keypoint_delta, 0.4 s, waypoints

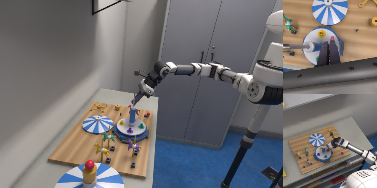R 14 436 827, -52 85 -9, -17 0 98, 4. Base. Camera 611, 5 42 91, 99 -12 0

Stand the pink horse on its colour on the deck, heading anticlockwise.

R501502499501500485495499519 B500501500
